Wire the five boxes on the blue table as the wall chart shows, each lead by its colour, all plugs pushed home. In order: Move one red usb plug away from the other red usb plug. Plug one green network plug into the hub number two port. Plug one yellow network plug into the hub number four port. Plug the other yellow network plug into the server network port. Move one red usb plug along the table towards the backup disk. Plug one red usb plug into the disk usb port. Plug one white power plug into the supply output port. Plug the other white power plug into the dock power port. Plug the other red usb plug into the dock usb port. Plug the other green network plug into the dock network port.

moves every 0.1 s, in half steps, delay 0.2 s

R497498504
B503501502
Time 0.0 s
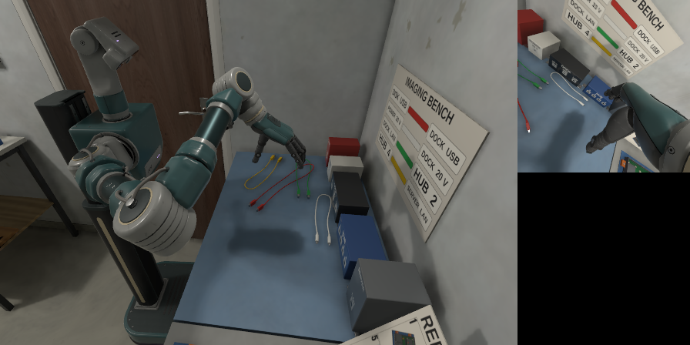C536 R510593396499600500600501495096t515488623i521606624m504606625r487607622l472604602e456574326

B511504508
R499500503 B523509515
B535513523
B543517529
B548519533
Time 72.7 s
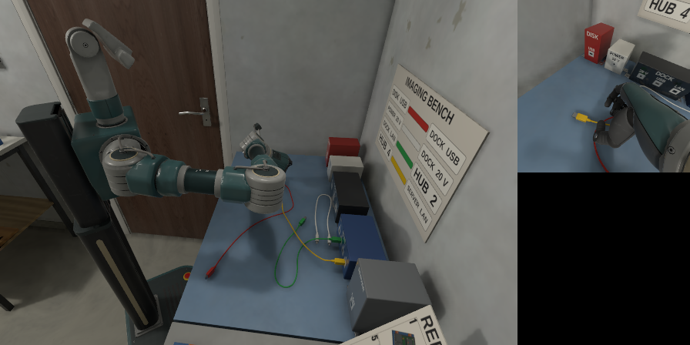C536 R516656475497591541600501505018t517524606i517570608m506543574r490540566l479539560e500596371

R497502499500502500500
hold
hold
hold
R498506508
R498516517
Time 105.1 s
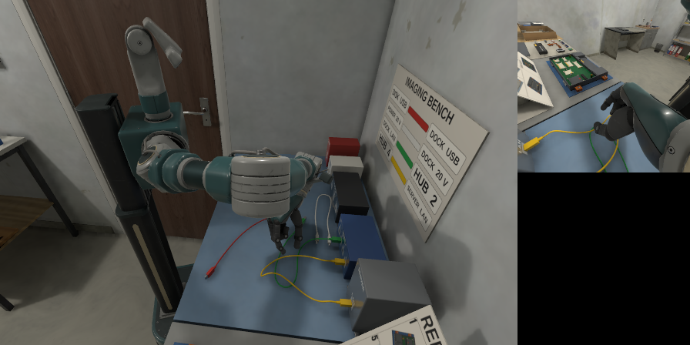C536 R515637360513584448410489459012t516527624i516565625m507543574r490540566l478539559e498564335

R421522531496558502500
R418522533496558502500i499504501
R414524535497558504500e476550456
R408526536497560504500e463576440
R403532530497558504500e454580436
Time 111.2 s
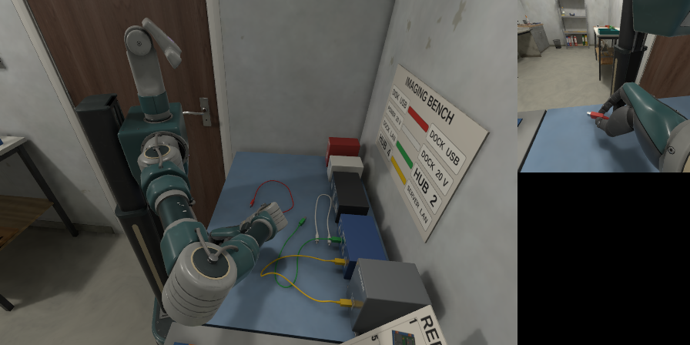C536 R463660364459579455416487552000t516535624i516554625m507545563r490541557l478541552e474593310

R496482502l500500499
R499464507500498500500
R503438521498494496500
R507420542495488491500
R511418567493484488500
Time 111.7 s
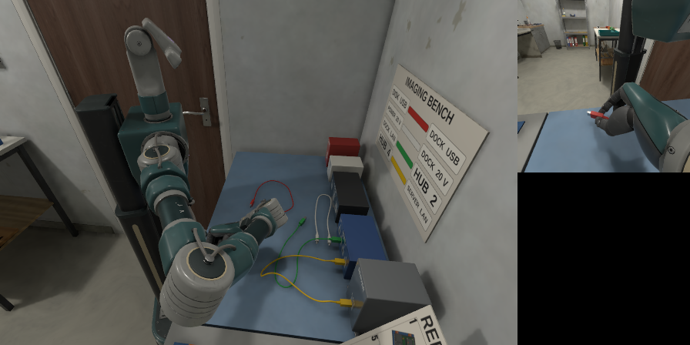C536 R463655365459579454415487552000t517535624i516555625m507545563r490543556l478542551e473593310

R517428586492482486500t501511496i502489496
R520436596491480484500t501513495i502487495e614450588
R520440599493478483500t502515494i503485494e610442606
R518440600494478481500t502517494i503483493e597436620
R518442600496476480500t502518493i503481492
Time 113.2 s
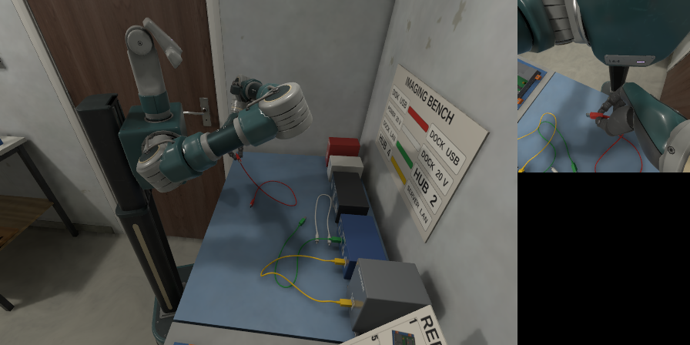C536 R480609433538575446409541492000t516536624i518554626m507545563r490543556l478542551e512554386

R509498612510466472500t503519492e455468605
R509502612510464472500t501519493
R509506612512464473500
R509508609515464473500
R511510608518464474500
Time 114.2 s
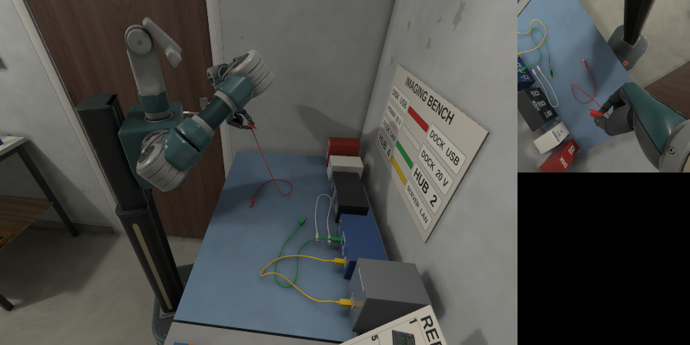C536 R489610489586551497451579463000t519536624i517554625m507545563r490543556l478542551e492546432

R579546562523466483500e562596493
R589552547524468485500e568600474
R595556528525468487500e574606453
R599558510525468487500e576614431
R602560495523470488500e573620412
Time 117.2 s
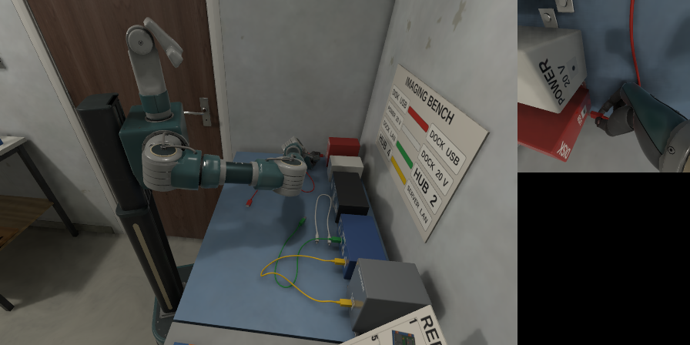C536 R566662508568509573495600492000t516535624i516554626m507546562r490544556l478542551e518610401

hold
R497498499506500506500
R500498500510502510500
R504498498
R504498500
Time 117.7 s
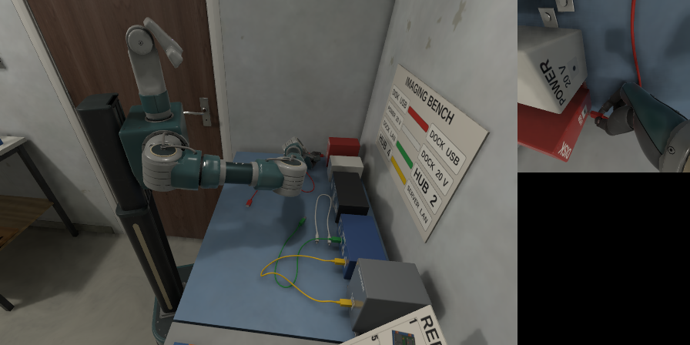C536 R566662508568509573493600493000t517535625i516555626m507546562r490544556l478542551e518610401

R506500499
R506500499
R506500499
R509498500t501510496i502490496
Rt501512496i502488495
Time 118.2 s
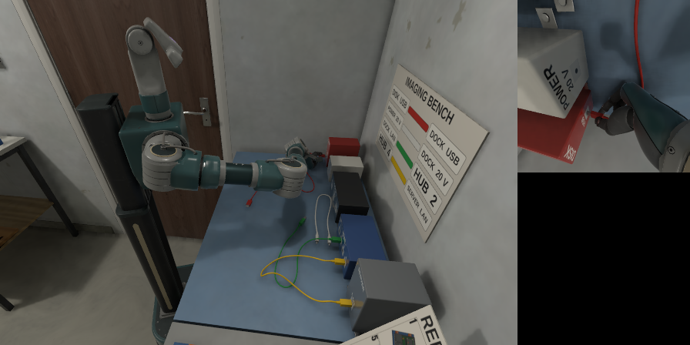C536 R568662508568509572491600496000t517535625i516555626m507546562r490544556l478542551e518610401

Rt502514495i502486494
R500500500t502511496i502488495
Rt503513496i502486495
Rt503516495i503484494
Rt503518494i503482493
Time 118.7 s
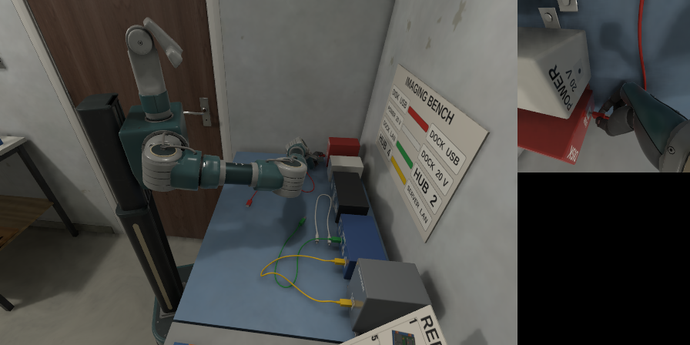C536 R569662508568509572491600496000t516536624i516554625m507546562r490544556l478542551e518610401

Rt504519492i504480491
hold
hold
Rt503519493
hold
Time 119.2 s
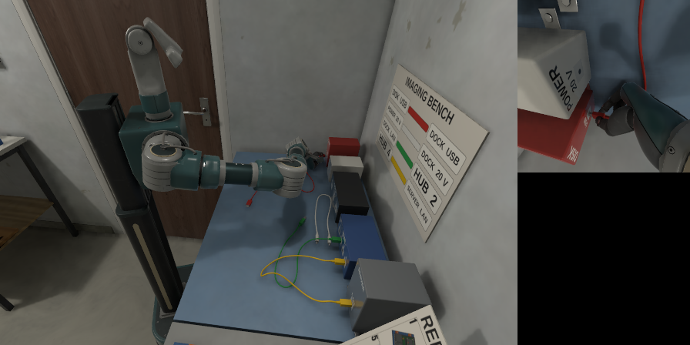C536 R569662508568509572491600496000t516536624i516554626m507546562r490544556l478542551e518610401

hold
hold
R494498501
R488498502
R481498503t503516494i503483493
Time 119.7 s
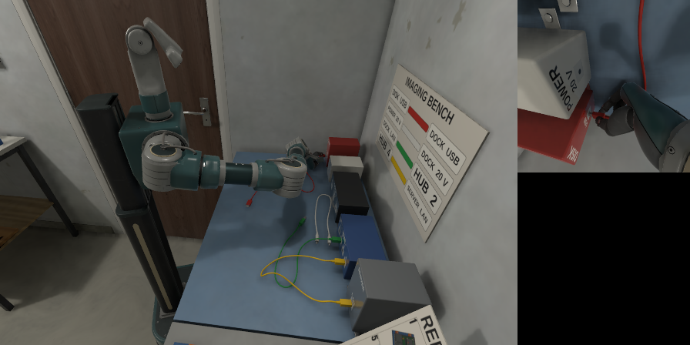C536 R569662508568509572491600496000t516536624i516554625m507546562r490544556l478542551e518610401

R479500503t503510497i502489496
R479500503501504497500t502508498i501492497
R480500502500506496500
R479498503501512493500
R477496499500516488500
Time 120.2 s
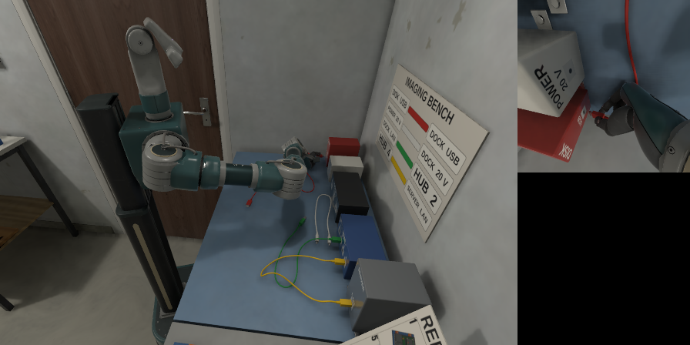C536 R565662508570508571492600496000t518535624i516555626m507546562r490544556l478542551e517611400

R477494496501514490500
R485492494501510493500
R494494494500506496500
hold
hold
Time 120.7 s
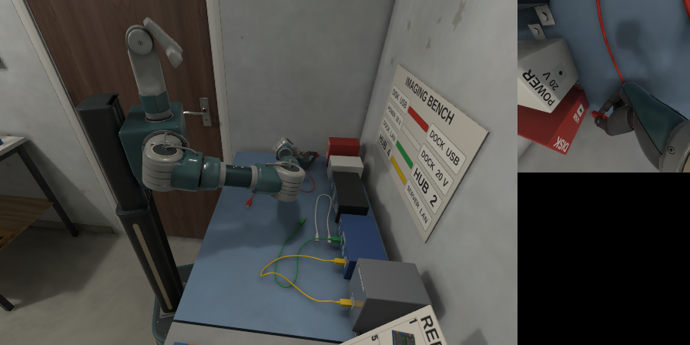C536 R562660507577503564499600497000t518535624i516555626m507546562r490544556l478542551e516614401

hold
R503500505497500499500e501490511
R509502509493500499500
R519504510489500497500
R523506508486500496500
R520504507
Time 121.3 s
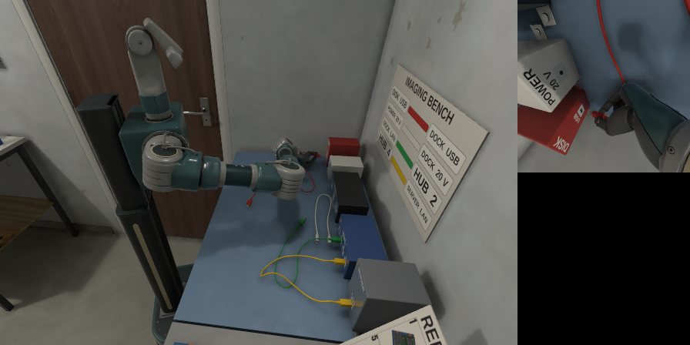C536 R562661507577504563499600495000t518535624i516555626m507546562r490544556l478542551e516613403

R513500502496500500500t499509497i502489496
R504500500
hold
hold
R498500501
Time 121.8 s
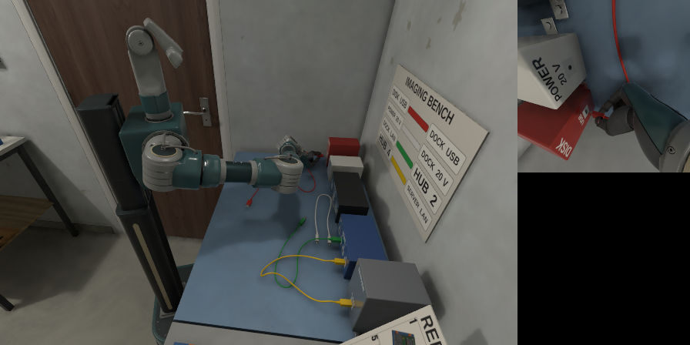C536 R567662509577507563501599488000t517535624i516555626m507546562r490544556l478542551e516612407

hold
R500500500503500501500
R501500502508502502500
R504500503511504503500
R505502502
R506502499
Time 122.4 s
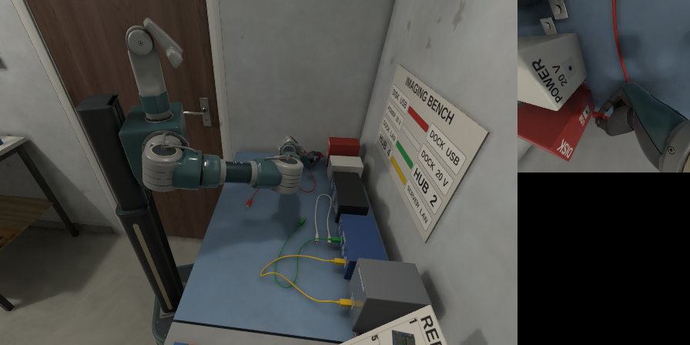C536 R567662509577506563500600490000t516535624i516555626m507546562r490544556l478542551e516612406

R506500499
R509500500t500511497i502487496
R509500500t500513496i502485495
R509500500t501515495i503483494
R508500498t502518494i504481492
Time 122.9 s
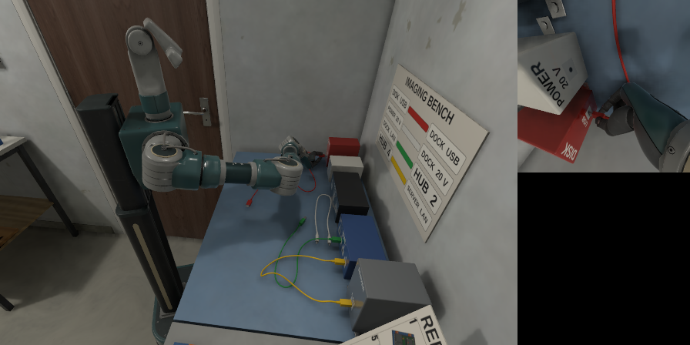C536 R569662509578506562498600493000t516536624i516555626m507546562r490544556l478542551e516613406

Rt502520493i504479491
Rt502521492i504478490
hold
Rt503521492
R498498501
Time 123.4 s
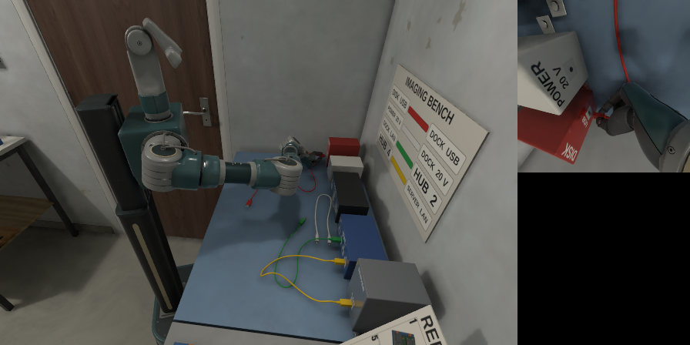C536 R569662509578506562498600493000t514536624i516554626m507546562r490544556l478542551e516613406

R491498500
R483500502
R477500504502500499500t503518494i503481492
R471498505504500500500t503520493i503479491
R470498500506500499500t503521492i504478490
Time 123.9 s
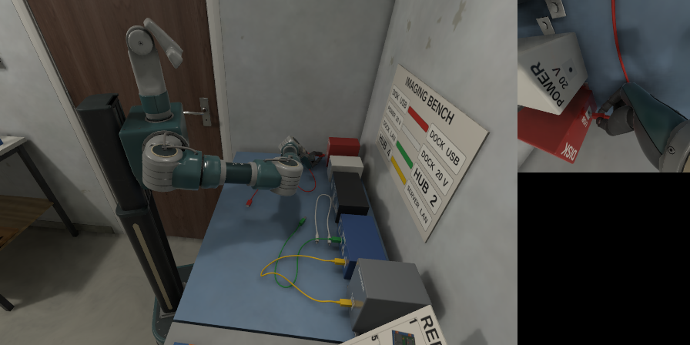C536 R568662509578506562498600493000t514536624i517554626m507545562r490544556l478542551e516613406

R474494494508500498500
R482490487508500498500
R488492491
Rt502515495i501484493
Rt502510497i501489496
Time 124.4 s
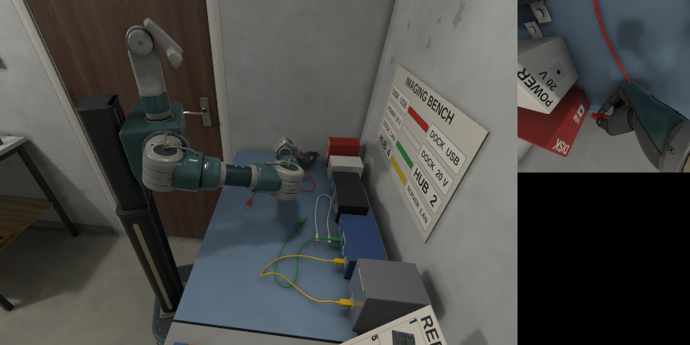C536 R563661508578503562498600498000t514536624i518554626m507546562r490544556l478542551e516615403

hold
hold
R501500502503500501500e501494502
R503500501505500504500
R505500502507502508500
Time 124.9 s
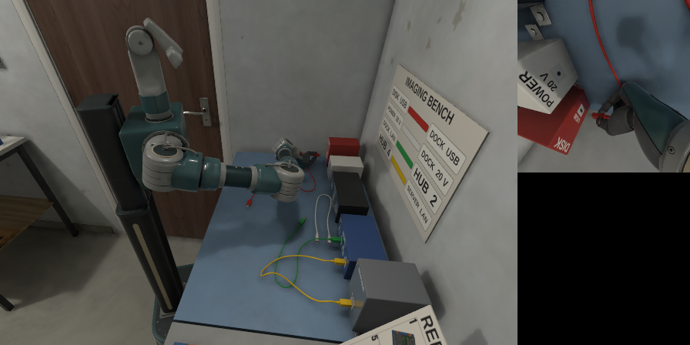C536 R562661507578502562499600499000t514536624i517554626m507546562r490544556l478542551e516615402

R508500502509502513500
R509500504510502515500
R508502502511502517500
R510502501510502515500
R512500500508502511500
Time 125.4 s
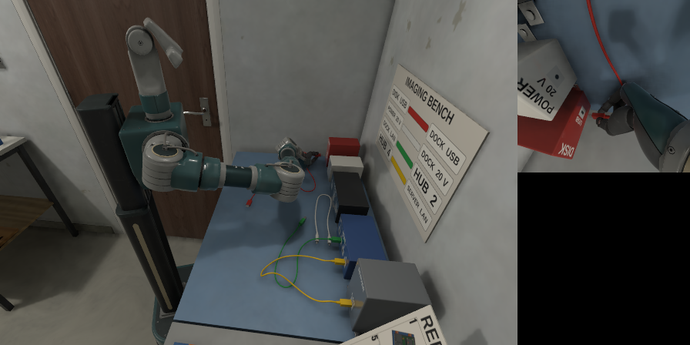C536 R564661508579504562491599505000t514536624i517554626m507546562r490544556l478542551e516615402

R512500500
R507500501502500504500
R503500501
hold
hold
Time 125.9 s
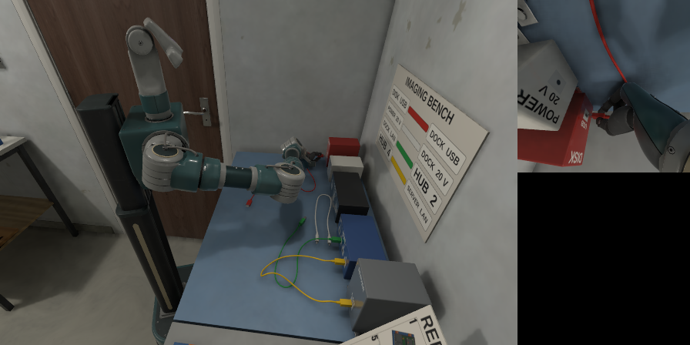C536 R567662508579507561482598511000t514536624i517554626m507546562r490544556l478542551e516615401

R499498498502500499500
R500498496503500501500
R503498496
R504498498
R506498499
R506500499
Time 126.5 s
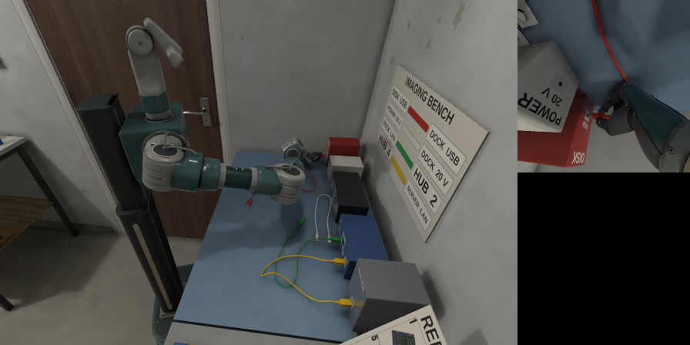C536 R568662507579507561481597513000t514536624i517554626m507546562r490544556l478542551e516615400

R509500500
R509500500t503511497i501487495
Rt504513496i501484494
Rt505515495i502482493
R505498497t505518494i503481492
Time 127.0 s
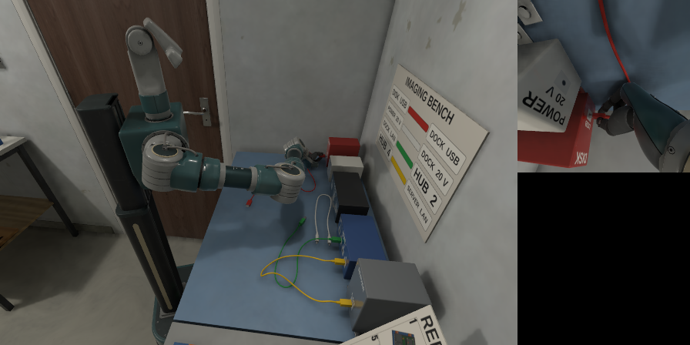C536 R569662508579507561481597513000t513536624i517555626m507546562r490544556l478542551e516615401

Rt506520493i504479491
Rt506521492i503477489
Rt507519493i498476488
Rt509519493i502477490
R500498500t510520492
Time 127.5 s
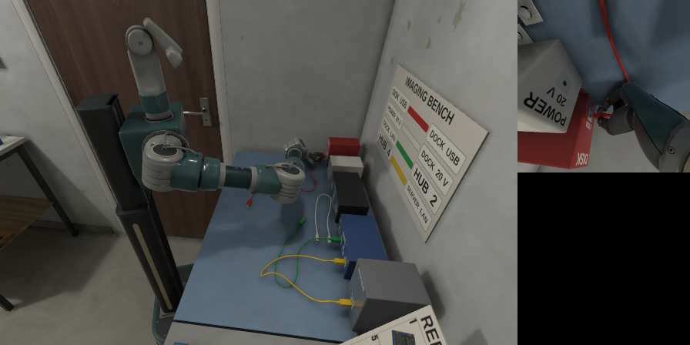C536 R570662507579508561481597513000t511538624i519554626m507546562r490544556l478542551e516615400

R496498502
R490498503
R488500507
R489502508t509515495i503483493
R492504507t508510497i502489496
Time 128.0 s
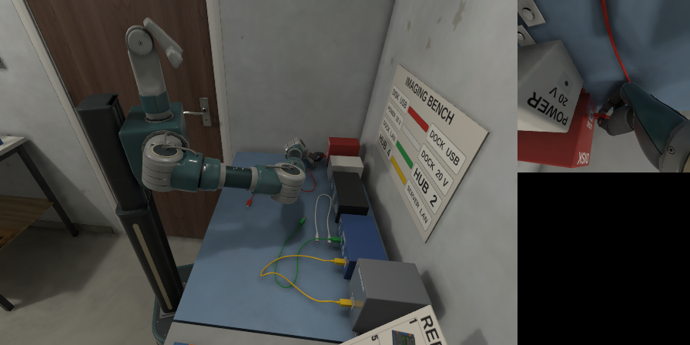C536 R569661507579507561481597513000t512537624i516554626m507546562r490544556l478542551e516615400

hold
hold
Rt504510497
hold
R498500501499498498500t500510497
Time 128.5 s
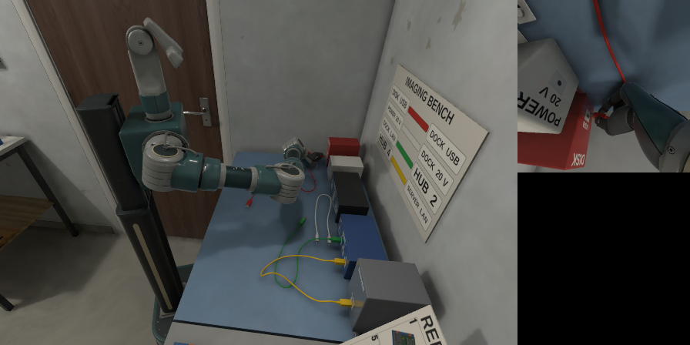C536 R568662508579507561481597513000t517536624i517555626m507546562r490544556l478542551e516616401

R498500501496498497500
R498498501495500496500
R498498501492500493500
R496498500485498490500
R497498499482498487500
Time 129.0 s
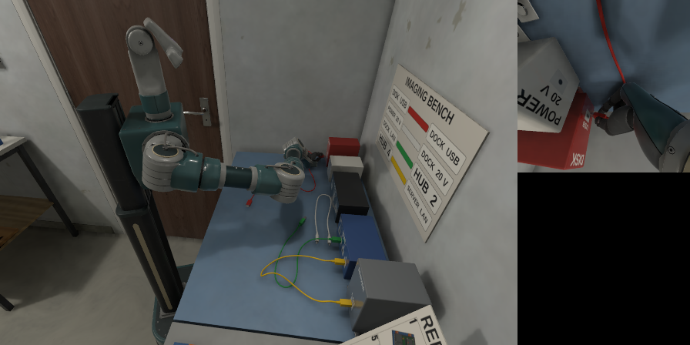C536 R568662508579507561483598511000t517535624i517554626m507546562r490544556l478542551e516615402

R497498499482498487500
R498500501488500491500
R496498502492500493500
hold
hold
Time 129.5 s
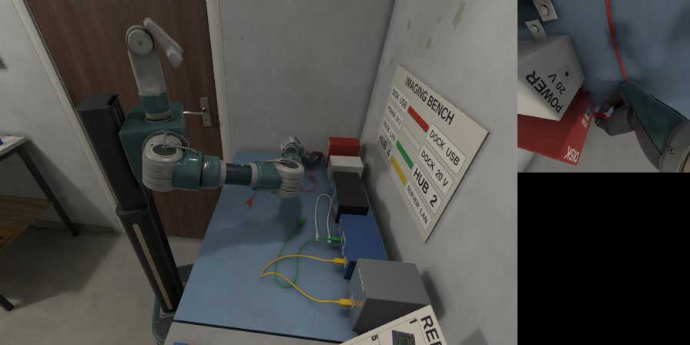C536 R568662508578508562492600498000t517535624i517554626m507546562r490544556l478542551e516613405

Rt500510497
hold
hold
R497500499496500497500
R499500498490502494500e500488516
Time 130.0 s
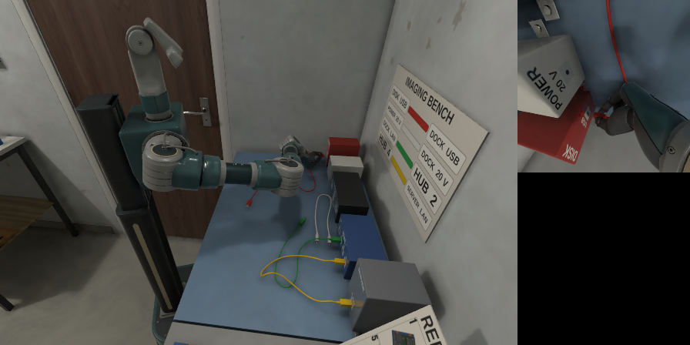C536 R568662508579508561493600496000t516535624i517554626m507546562r490544556l478542551e516613405

R501500497487504493500
hold
R502500499
hold
R504498498
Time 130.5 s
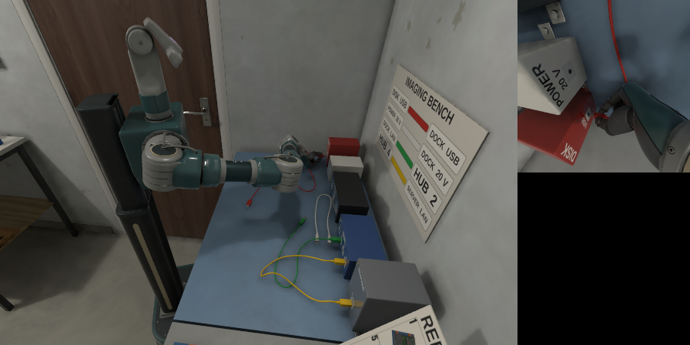C536 R568662508580509560496599490000t516535624i517554626m507546562r490544556l478542551e516611408

R503498501
R504498500
R503500501
R504500498
R504500500t501512496i502487495
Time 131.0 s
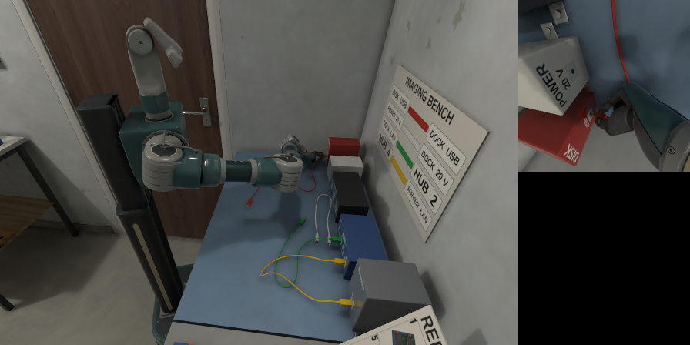C536 R569662508580509559496599490000t516535624i517554626m507546562r490544556l478542551e516611408

R506498499t501514496i502485494
R498498501t501516495i502483493
hold
Rt502515495
hold
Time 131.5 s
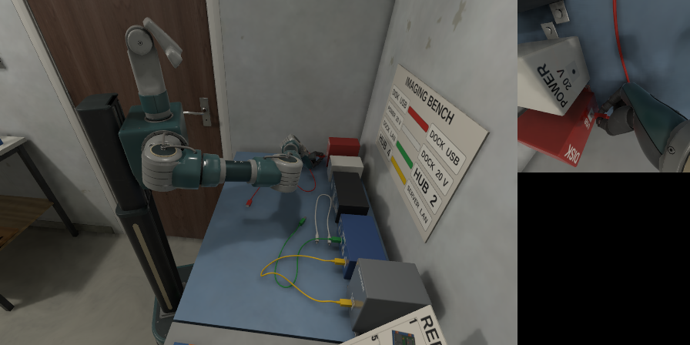C536 R570662508580509560496599490000t514536624i516554626m507546562r490544556l478542551e516611408

hold
hold
R497500499t502510497i502488496
hold
R499500498
R502500499
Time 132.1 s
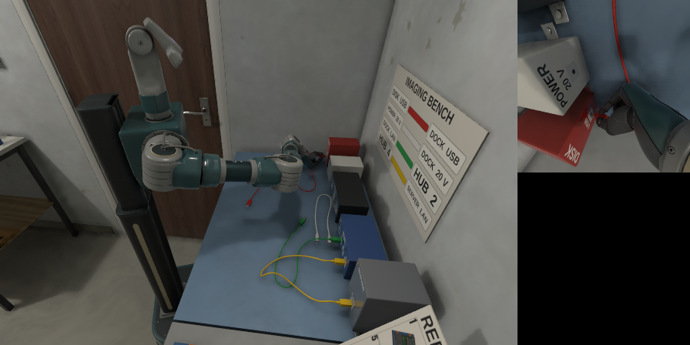C536 R570662508580509559496599490000t514536624i516554626m507546562r490544556l478542551e516611408

R504500500
R504500500
R507498501t502512496i502485495
R509498500499500498500t502515495i503483493
Rt503517494i504481492
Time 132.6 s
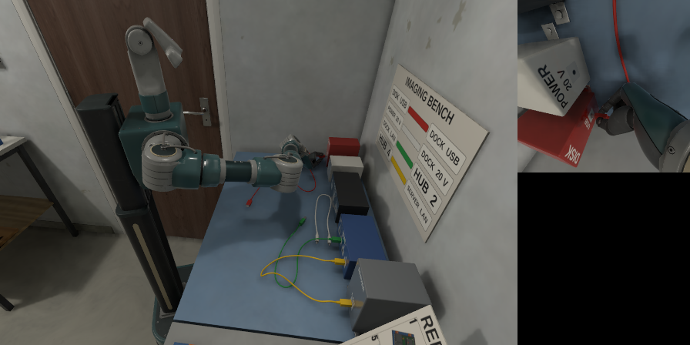C536 R570662507580509560496599490000t514536624i516555626m507546562r490544556l478542551e516611407

Rt504518493i504479491
Rt504520492i504477490
R506498499t504521492i504476490
hold
hold
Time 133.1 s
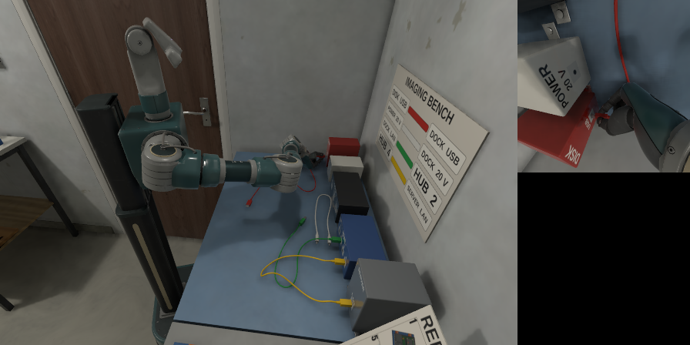C536 R570662507580509560496599490000t513537624i516555626m507546562r490544556l478542551e516611408

hold
hold
R500498500
R492498502
R488496502
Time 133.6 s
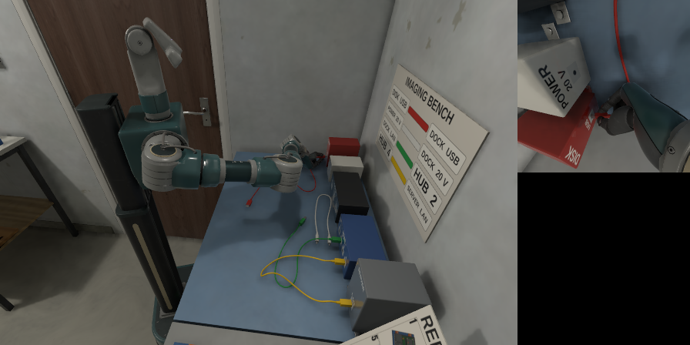C536 R570663507580509560496599490000t513538623i518555627m507545562r490544556l478542551e516611408

R485494501t503517494i502478491
Rt503511497i501484494
R494498501501500497500t503509497i501487495
Rt503510497i501487495
hold
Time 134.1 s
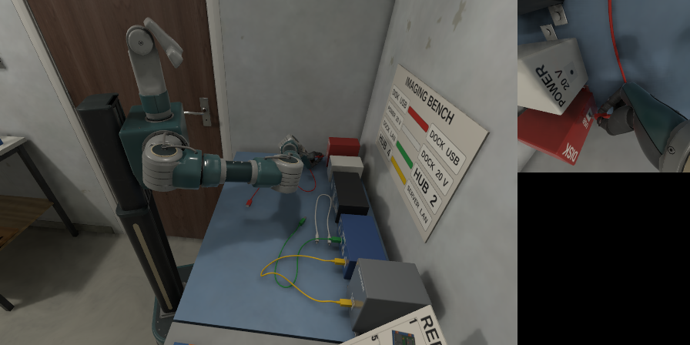C536 R568662507580509559497599490000t513537624i518555627m507546562r490544556l478542551e516611407

hold
R497498499506500506500
R497498499511500512500
R499500498516500516500
R497500499518500515500
